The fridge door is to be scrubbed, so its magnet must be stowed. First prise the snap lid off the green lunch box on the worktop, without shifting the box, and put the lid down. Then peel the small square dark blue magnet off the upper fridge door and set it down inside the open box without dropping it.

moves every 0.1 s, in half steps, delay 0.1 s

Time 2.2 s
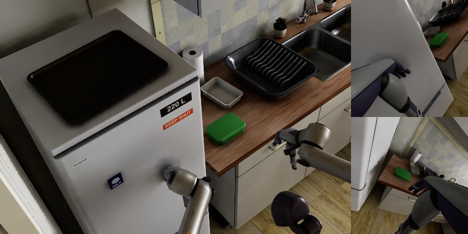C546 R575801488500600500468500595106t516488636i528615637m505616638r482616634 L475800455500600501531501405106t517512636i528385637m506384638r482384634

hold
Rt508504502i500504499m500501500
Rt541529501i502517492m500512499r500505499
Rt563562486i503527485m500527494r498516494
Rt555590463i504537472m500542482r497530486
Rt512596448i503526478m500539477r497530483
Rt484567460m500523484r497527479
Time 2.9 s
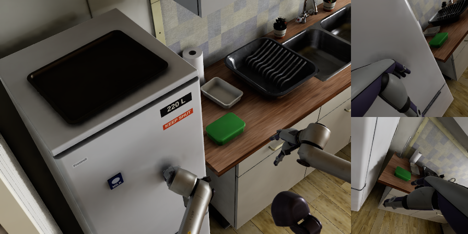C546 R575801488500600500468500595072t587561613i532649617m505651627r480639625 L475800455500600501531501405106t517512636i528385637m505384638r482384634

Rm500512489r498516485
Rt486511495i500503496m500506494r499509490
Rt492505499
R499502504500500502500 L510500498
R498506512497502506500 L530500492
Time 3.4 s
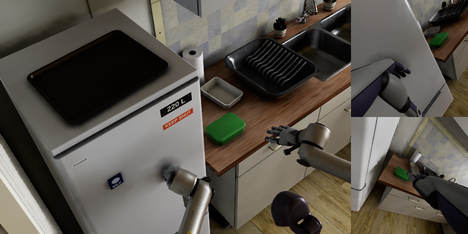C546 R575801488500600500468500595035t563613584i533658606m506670611r478660606 L475800455500600501531501405106t517512636i528385637m505384638r482384634

R496510524493506509500t500500499m500501499 L554504492501502496500
R493514535490508515500t501501498 L575512497502502488500
R492518541489508519500t500501498 L586520509503504478500
R491520543489510519500t499501499 L587526524503506470500
R491520543489510519500 L582530531502506464500
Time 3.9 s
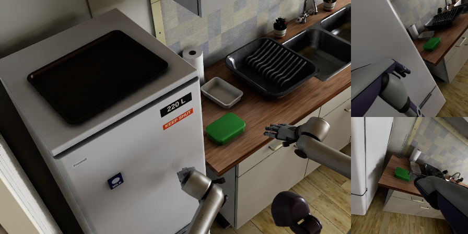C546 R573805496488599492473505596034t562614582i533659605m505671610r478660606 L493803456511599503529499404106t517512636i528385637m506384638r482384634

R491520543489510519500 L580530533504504462500
R491520543487510518500 L576526534504502460500
R493520543487510518500 L573524536502498460500
R493520543489510519500 L567522537500496462500
R491520543489510519500 L563522538500494462500
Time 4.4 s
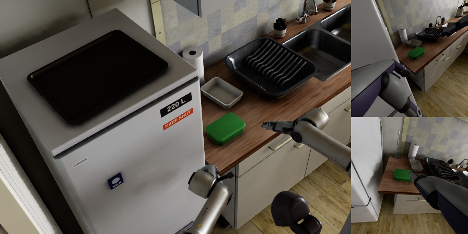C546 R570810508470594482481513597034t561614582i533659605m505671610r478660606 L516810465544590505526492404106t517512636i528385637m505384638r482384634

R489522543489510519500 L558522541500492462500
R491522543489510519500 L552522542500490462500
R493520543489510519500 L548524544498488463500
R491520543487510518500 L543526547498486463500
R492520541487510518500 L539524551499484465500
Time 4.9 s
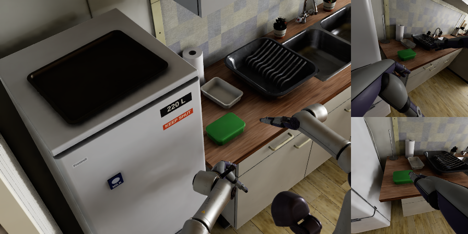C546 R566816519452584475487521597034t561614582i533659605m506671610r478660606 L532815477571569509529482406106t517512636i528385637m505384638r482384634

R491522543489508519500 L532524554499482467500
R492522541489508519500 L526526557499480469500
R491522543487510518500 L519526562499478469500
R492522541487510518500 L512524567500476472500
R491522543489510519500 L505522574500474474500
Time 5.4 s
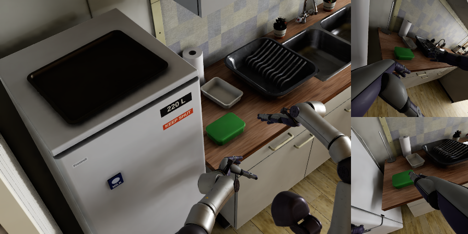C546 R563821530437571470490531595034t561614582i533659605m506671610r478660606 L540821493586546523539471412106t517512636i528385637m506384638r482384634

R492522541489510519500 L503518575500472474500
R492524541487510518500 L503516575502472472500
R489524543487510518500 L503518575504472474500
R489522543489510519500 L499520571506472475500
R490522541489510519500 L498522566506470477500
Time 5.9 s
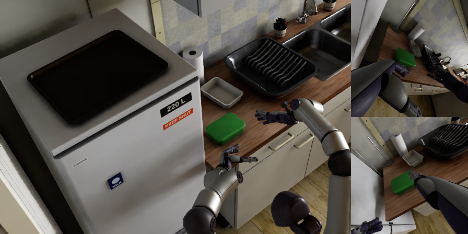C546 R560827542423556469493541591034t561614582i533659605m506671610r478660606 L540825514586523545551462423106t517512636i528385637m506384638r482384634

R492522541487510518500 L496526562505468479500
R492524541487510518500 L495528558507468481500
R490524541487510520500 L494528554507466483500
R490522541489510521500 L492528549506466485500
R492522541489510519500 L491530545506466487500
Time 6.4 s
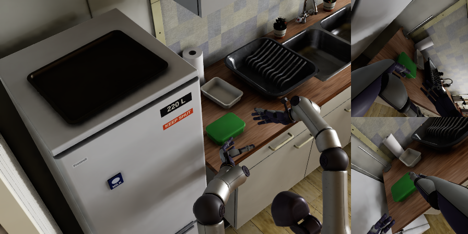C546 R556832553412538471493550586034t561614582i533659605m506671610r478660606 L538831531571505570564455438106t517512636i528385637m505384638r482384634

R491520533490508515500 L493526535504472488500
R494514523492506511500 L494518523503480492500
R496506514495504507500 L496510512503488494500
L499506504500494498500
hold
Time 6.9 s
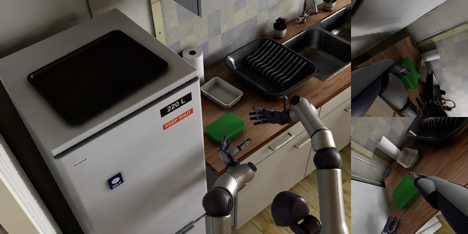C546 R554835560407526473492556583034t561614582i533659605m505671610r478660606 L535836539557497582571452449106t517512636i528385637m505384638r482384634

hold
hold
R500500500 Lt507496501i500496499m500499500
Lt540471501i501489495m500488499r500496499
Lt563438485i503473485m500473494r498484494
Lt556411463i504465476m500458482r497470485
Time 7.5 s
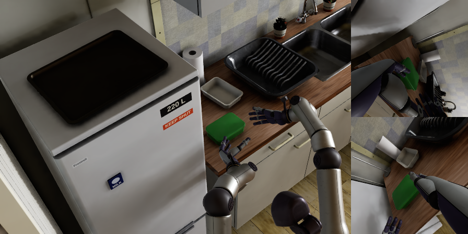C546 R554835560407526473492556583034t561614582i533659605m505671610r478660606 L535836539556497583572452450104t542498638i529378634m505377638r482382633

Lt512404448i504469474m500460477r497470483
Lt481430458m500476484r498477484
Lt480466479m500488488r499488490
Lt487489495r499491491
Lt493497500i500499499m500497496r499493493
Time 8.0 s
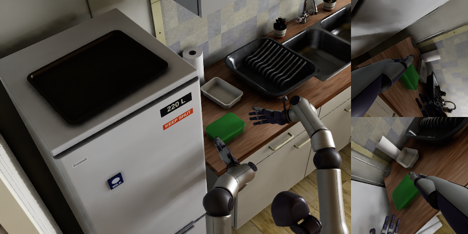C546 R554835560407526473492556583034t561614582i533659605m506671610r478660606 L535836539556497583572452450036t567389583i533342606m505332613r478345612

R493504507 L495502507t494497499
R483514516 L489508521500502500500t497498499
R472522526498502500500 L481514533t501499499
R465526533 L475516541500502500500t500500499r500499499
R461526530498502498500 L477514543t500500499r500501500
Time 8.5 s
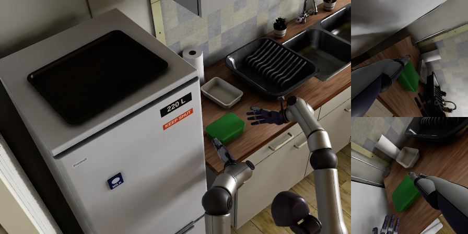C546 R550838564407526474493556582034t561614582i533659605m505671610r478660606 L532838544557497582571452449034t562386582i533341606m506330611r478339606

R464518523 L488512539t499500500
R470508510 L502506529
R476504496 L511502520
R485496494495502503500 L513498510500500498500r500499500
R490492500489504508500 L507498505501502494500
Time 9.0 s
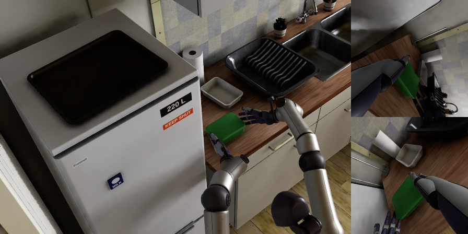C546 R542842567407527474494557582034t561614582i533659605m505671610r478660606 L531839552557497582571452449034t561386582i533341606m505330611r478340606

R493490505484506512500 L504496503501502492500m500502503
R493490507482506513500m500499500r500499502 L504496503501502492500m500503503
R489488504479506517500r500499502 L507494505502502490500m500503503r500502502
R482486501475504520500r500497504 L513492508502504486500m500503503
R476488500473502520500m500498503r500497504 L517490511505504483500m500503503r500502502
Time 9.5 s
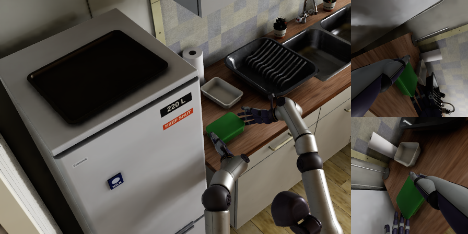C546 R541838569403513478493568573035t561614582i533659605m506674606r477665600 L531838553557493582568447449035t561386582i533341606m506327608r477337603

R470490497470500522500m500496504r501495507 L518492513505506483500
R471496489477498519500m500495506r501494508 L522492516505508483500m500505506r501507508
Rm500493508r501491514 L522494516505508483500m500505506r501509512
R474504484488494512500m500493509r501488517 L522496514505508483500m500507509r501511515
Rm500492511r502486520 L524498512m500508510r502513518
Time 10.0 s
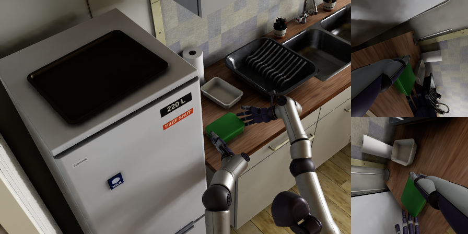C546 R540835571402505482491576565036t561614582i533659605m505676602r477670592 L531836554554487583563441450037t561386582i533341606m506324602r477331593

Rm500491512 Lm500509512r502515520
Rm500490512r502484521 Lm500510513r502517522
Rr502484521 Lm500511514r502518523
R469500481489492519500m500490512r502482522 L527506510m500511515r502519524
R465500476488492524500m500490512r502481523 L527510510505512495500m500512516r502521526
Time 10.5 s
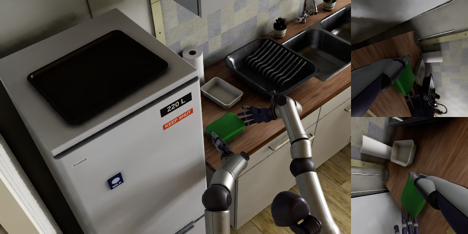C546 R540836571402506482493576565035t561614582i533659605m506674605r477668595 L531836554554486583562440450037t561386582i533341606m505324602r477331593

R464502472489492531500m500489513r502479524 L528512512m500513516r503522527
R463506466495490534500m500488515r503477527 L530516515503510492500m500513517r503523527
R462510460499488534500m500487516r503475528 L532520517501510492500m500516519
R464512456503488535500r503473530 L532522515499510494500m500515519r503528531
R464512456502486537500m500485518r503471531 L532524515499510494500m500518521r503530532
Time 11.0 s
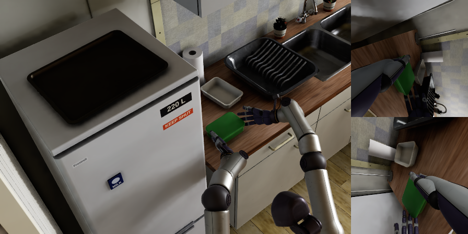C546 R542836569401499483487568572036t561614582i533659605m506676603r477669593 L531835555554486583560438450037t561386582i533341606m505324602r477331593

R464514456502484539500m500484519r504469532 L532526513499510494500m500518521r504531533
R464516456502484539500m500483520r504468533 L534526513499510494500m500519521
R464516456502482539500m500482521r504466534 L536524514497512493500m500520521r504532532
R464516456502478539500m500480521r504465534 L540522514497512493500m500520520r504532531
R464518456502476539500m500481521r504464534 L542520515497512493500m500520519r503530529
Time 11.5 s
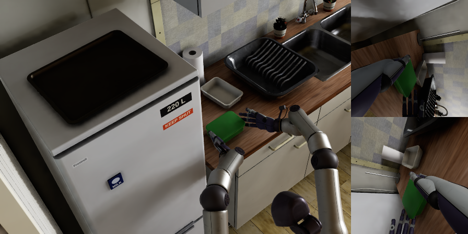C546 R545840565402491483481551584035t561614582i533659605m505673606r477667596 L528835556552487584559434454035t561386582i533341606m505329610r477335600

R464518458502476539500m500481520 L548518518499514494500m500519518r504532528
R464518458504476537500m500481519 L552516520499516492500m500517516r504532527
R464518458504474537500 L555512523500516490500m500516514r503532526
R459512463499472532500r504468529 L557508523500518490500
Rm500481518
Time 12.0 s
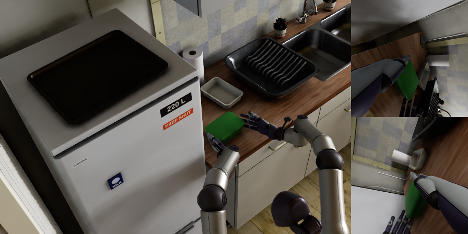C546 R547844562403482481476533591034t561614582i533659605m505671610r477665599 L526837555549490587560431459031t561386582i533341606m506336617r478341608

Rm500480518 Lm500513510r503528522
Lm500511509
R458498469487474520500 L562500528507520491500m500510508r503526520
R468504471493482517500 L552500518511520496500m500507507r503524519
R481512477500492512500 L540498506516520500500m500506506r503523518
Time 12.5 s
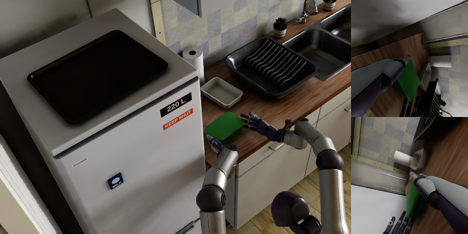C546 R547845562403482482477532592033t561614582i533659605m505669612r477664601 L526837555550491586560431458030t561386582i533341606m505338619r478343610

R491514491503498509500m500481516r503469527 L522500499520516503500m500506505r502522518
R497514504503500509500m500486512r503470524 L504508490519512505500m500502502r502521517
R498512512501500506500r503473520 L486516488516508504500m500499499r502520516
R500510516501502504500m500494506 L475510490m500495495r502519514
R505506519502502502500m500509493r501490507 L471498489511506496500m500491491r501513509
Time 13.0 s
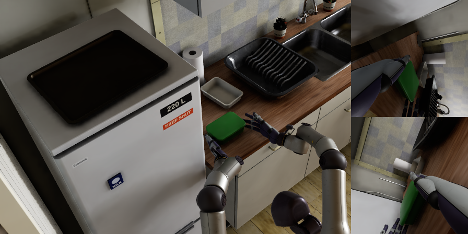C546 R550848565401485492489525596024t561614582i533659605m505652627r480641624 L523839551556488582562440449030t561386582i533341606m505339620r479354620

R509500520500502502500m500513489r500498501 L472494488m500492492r501506504
R501478518496502501500m500512489r500505497 L482480497507498495500r500499499
R487460516492504499500m500510489r498520485 L494468511507490495500r498485489
R477450515490504496500m500507492r498522482 L503460519507486497500m500499499r498482486
R478454513490504496500m500505495 L503462521506486499500m500499498r498485487
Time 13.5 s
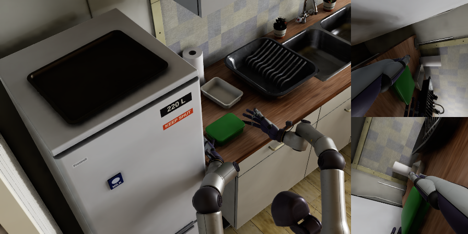C546 R549843570401485497493528596032t561614582i533659605m506667614r479647619 L519833551553481583562441447034t561386582i533341606m505330611r479354621

R487468508r499507492 L504476513504492499500r499491491
R495486503r500504495 Lr499494493
hold
Rm500501499
Lr500499499
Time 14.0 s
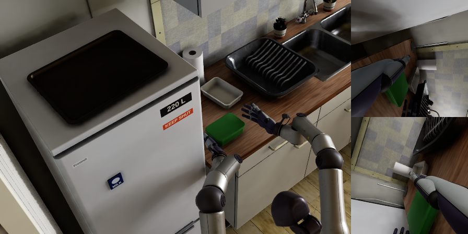C546 R547838571401486498494531595034t561615582i533659605m506671610r478660606 L519829553548479585564442449035t561386582i533341606m506329610r478340607

hold
R493498495 L500500502
R478494484500502500500 L503500507500500502500
R471492479 L507502509
R476496484 L513502510
R483498489 L513500508
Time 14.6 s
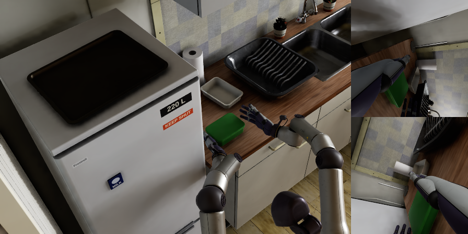C546 R542837568401486499495531595034t561615582i533659605m505671610r478660606 L520829555549479585564443449035t561386582i533341606m505329610r478340606

R489500494 L511500508
R493496495 L505494505
R496490497 L504486503
R499484496500502500500 L504478501500502502500
R501486494500506500500r500498502 L506480501499502506500r500501501
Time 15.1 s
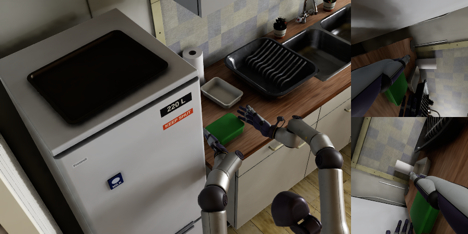C546 R540835567401487500496531595034t561615582i533659605m505671610r478662604 L522828556549480585565443450035t561386582i533341606m506329610r478339605

R502490484500512502500r500498503 L512488502498504510500
R506494477500520502500 L520498503496506516500
R507496469500524502500r500498503 L524504504495508519500r500502502
R505500466500526500500r500499501 L526510504495508521500
R505504466500528500500r500498502 L526512504497508520500
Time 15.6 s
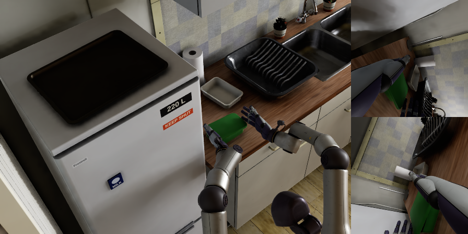C546 R542833562402486517512531594034t561615582i533659605m505671610r478661605 L526827556554490583570450449035t561386582i533341606m506329610r478338604

R505506470500526502500r500499502 L524514504498508516500r500502503
R503510478500520502500r500497503 L518516503498508512500
R500514486500512502500 L510514500499508506500r500503504
R503512494500506500500r500496504 L500512498498506502500
R508506499500502500500 L492506499
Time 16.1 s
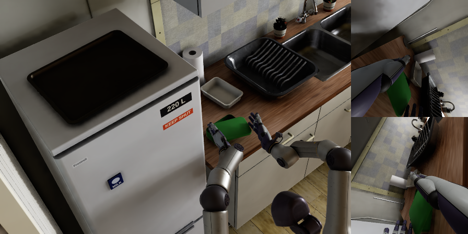C546 R543836556407487535530531590034t561615582i533659605m506671610r478661605 L531831557560499580572457445035t561386582i533341606m505329610r478339605

R516500504r500496504 L484502498
R523498506r500498502 L477500494
R523498506r500501499 L477498494r500499499
R512500504r500503497 Lr500499498
Rr500502498 L496502499r500499498
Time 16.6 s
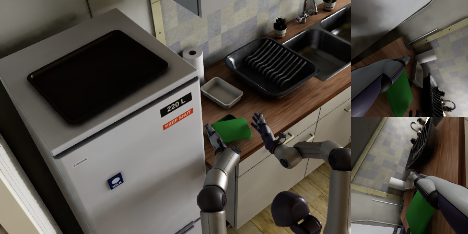C546 R548836558408487536530531590034t561615582i533659605m506671610r478658608 L526831555561499579571457445035t561386582i533341606m505329610r478341607

Rr500502499 Lr500499499
R500500500
R500496500500500498500 L503494496
R502490498503498492500 L510482485
R502478498506494485500r500501499 L521468471501502504500
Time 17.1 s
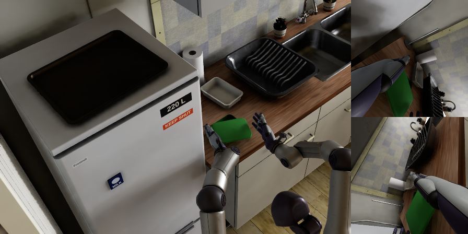C546 R548836558407488535530530590034t561615582i533659605m506671610r478661606 L527831555561499579571457445035t561386582i533341606m506329610r478339606

R502468498508490477500 L526458460503504509500
R500466498509490469500 L527454456506506515500
R496476501511490467500 L520458461508510526500
R491490507511488467500 L515464466509512532500
R484502512511488465500 L511468467509512532500
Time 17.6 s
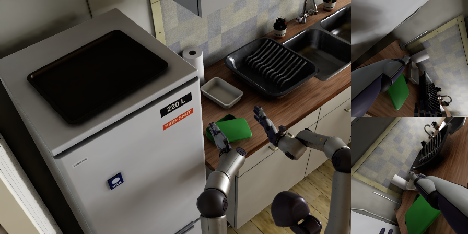C546 R548830557404508526527515595034t561615582i533659605m506671610r478661605 L533820544565505576574470439035t561386582i533341606m505329610r478339606

R482508513511488465500 L511468465509514532500
R480512513511488467500 L509472465511514532500
R480512511511490467500 L509472465511512532500
R478512511509490465500 L509472465511512532500
R478512513509488465500 L507472465511512532500
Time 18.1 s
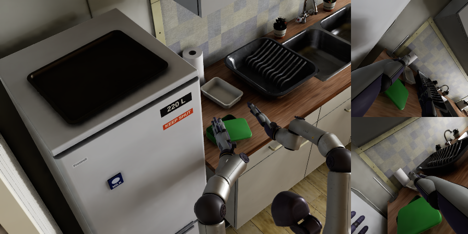C546 R543833560408535518518497598034t561615582i533659605m506671610r478661605 L536813535569519570571499430035t561386582i533341606m506329610r478339606

R480512513511488465500 L506474464513512532500
R480512513511490465500 L504476464513510532500
R478514513511490465500 L502476462513510532500
R478514513511488465500 L502476462513510532500
R480512511511488465500 L500476462513510532500
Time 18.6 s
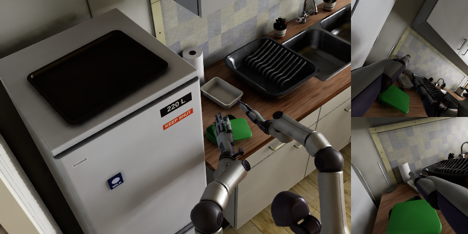C546 R537838563421560513503483599034t561615582i533659605m505671610r478661605 L537807524568533566559528425035t561386582i533341606m506329610r478339606

R478514511511490467500 L498478461515510531500
R478514511513490468500 L496478461515510531500
R480512511511490471500 L494480463515510531500
R485508508508494477500 L490480462515508531500
R493506505506496487500 L490482462515508531500
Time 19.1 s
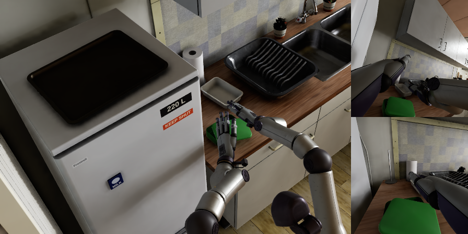C546 R532842566440579513487475596034t561615582i533659605m506671610r478661605 L536801514562544566540554426035t561386582i533341606m506329610r478339606

R496502501503498494500 L488482460517508531500
L484484461517506531500
L480482462517504531500
L478484462517504531500
L476484462518504529500
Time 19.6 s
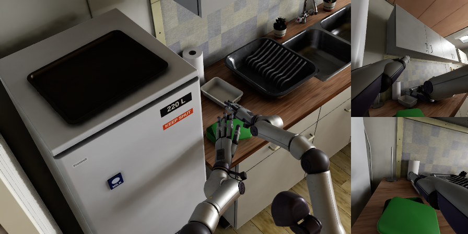C546 R532842566443581513485474595034t561615582i533659605m506671610r478661605 L532797503551550570517574435035t561386582i533341606m505329610r478339606

L472484461520504529500
L467484463519502531500
L465484464520502529500
L463484464520500529500
L459484463522498530500
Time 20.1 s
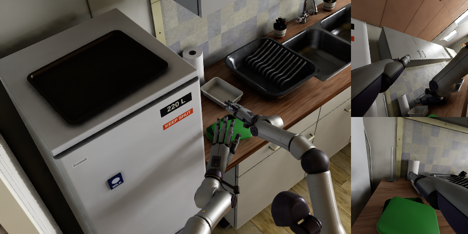C546 R532842567443581514485474595034t561615582i533659605m505671610r478661605 L523792493538549579493586450035t561386582i533341606m505329610r478339606

L455484465522498530500
L451484466522496528500
L449482464522494528500
L447484465520492527500
L443482465520490527500
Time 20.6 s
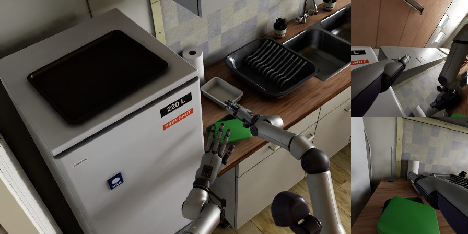C546 R532842566443581514485474595034t561615582i533659605m505671610r478661605 L509787483521540589469589467035t561386582i533341606m505329610r478339606

L440482466520490527500
L437480464520488527500
L436482466520486527500
L437480464520486527500
L435480464518484527500
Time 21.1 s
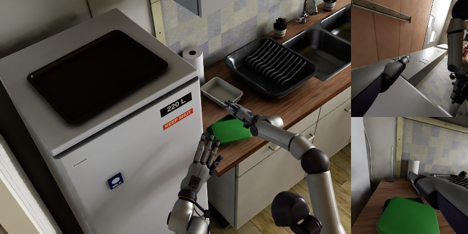C546 R532842567443581514485474595034t561615582i533659605m506671610r478661605 L492782474502526597449584479035t561386582i533341606m506329610r478339606

L435478462516482525500
L435478462516482527500
L435480462516480527500
L437480462514480526500
L440478458512480528500
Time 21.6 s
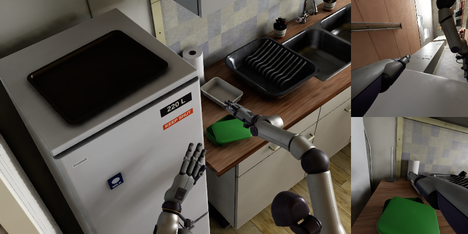C546 R532842566443581514485474595034t561615582i533659605m505671610r478661605 L474775463481508598433571481035t561386582i533341606m505329610r478339606

L442480457510478528500
L444480457510478528500
L446480457508478528500
L448480456506478529500
L452482454504478529500
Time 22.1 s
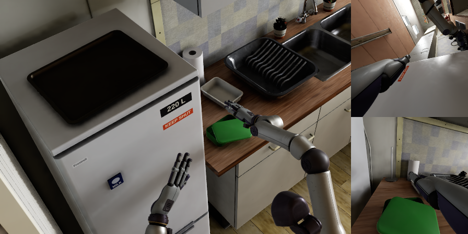C546 R532842566443581514485473595034t561615582i533659605m506671610r478661605 L458769451462493592420553472035t561386582i533341606m505329610r478339606

L456484455502478529500
L460486455500480528500
L464486458497480530500
L468488459497480530500
L472490459496480528500
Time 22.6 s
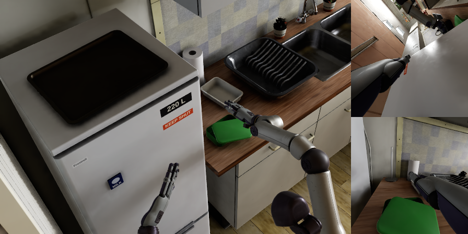C546 R532842566443581514485473595034t561615582i533659605m505671610r478661605 L447764438449480584415529455035t561386582i533341606m505329610r478339606

L477492466494482525500
L486494474495486519500
L490496484496492512500
L497498493
hold
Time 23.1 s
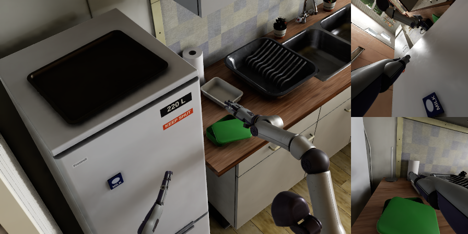C546 R532842567443581514485473595034t561615582i533659605m505671610r478661605 L442762431443474578418512444035t561386582i533341606m505329610r478339606

hold
hold
Rt504498500m500499501r500499501
Rt525480508i500497503m500497502
Rt533445526i499493506m500490505r500497502
Rt514408541i499491506m500484505r501494502
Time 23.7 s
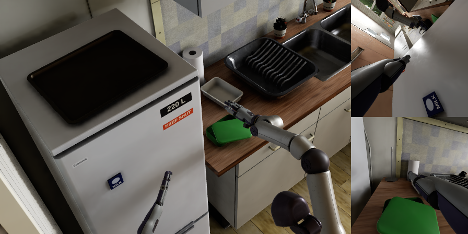C546 R532842567443581514485473595042t575605585i533657607m506669612r478660606 L443763431443474578418512444035t561386582i533341606m505329610r478339606

Rt467388537i499490506m500480502r501488504
Rt426400513i499492503m500488499r501488503
Rt435437496m500494498
Rt464466485m500496499
Rt488486490m500497500
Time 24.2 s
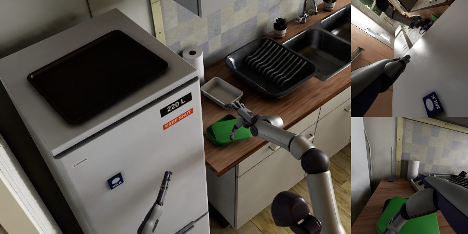C546 R532842567443581514485473595106t523468623i532644614m506648614r479646611 L443763431443474578418512444035t561386582i533341606m506329610r478339606

hold
Rt497499497 Lt502500500i500501501
Rt499500499 Lt517515509i499509510m500514514r500503503
Lt525544528i498518518m500562532r503532523
Lt507576546i496534526m500613512r509594522
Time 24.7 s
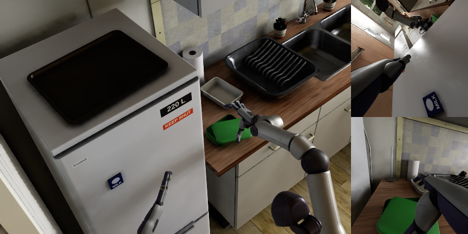C546 R532842567443581514485473595106t516459616i532644614m505646615r479646611 L443763431443474578418512444035t571393587i533346611m505337619r478342609

Lt463596547i496533521m500612477r510617487
Lt435586529i497526514m500570464r507592460
Lm500524476
Lt475525498m500507490
Lt489509497m500504491r500503492
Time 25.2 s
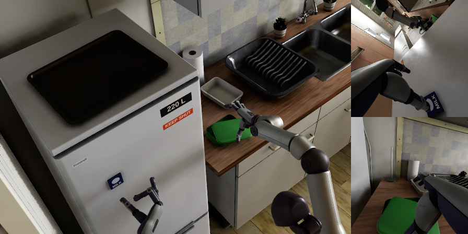C546 R532842567443581514485473595106t517459615i532644614m505646615r479646611 L443763431443474578418512444068t524507638i528385637m505460607r489467593

R500504500t500503503i499496505m500495505r501495505
R499512504500498500500t500508508i499491510m500490510r501490510
R499520506t500511510i499489511m500488511r501488511
R498526510502498502500t500512509i499488510m500488510r501488510
R498530510502496502500t500510506i500495502m500497500r501494504
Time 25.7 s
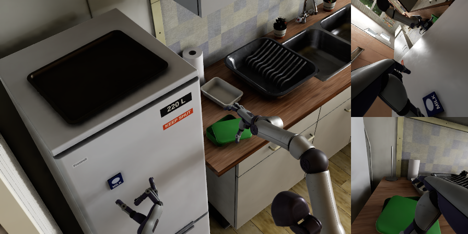C546 R532845567443581513484473595106t516468624i531635624m506635625r480635621 L443763431443474578418512444071t517512635i528386638m506463599r489469588

R498534510500496502500t500497497i500498501m500499501r500499501
R499530508t500498499i500498502m500497502r500498501
R499528506t500499500m500497504r500498502
R499520504m500497502
R500510502t500503502i500499501m500499501
